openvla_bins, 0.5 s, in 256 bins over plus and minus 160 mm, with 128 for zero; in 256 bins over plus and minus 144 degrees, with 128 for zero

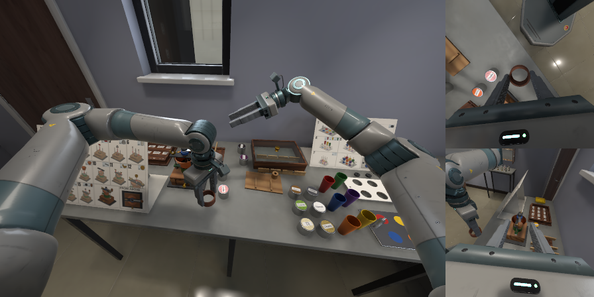R 40 -116 605, -89 36 27, 0 -60 80, 56. L -56 173 546, 0 79 61, -60 49 -63, 57. Base. Camera 640, 0 -79 -62

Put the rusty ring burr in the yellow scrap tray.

129 128 128 128 128 128 111 129 128 128 128 128 128 94 120 148 127
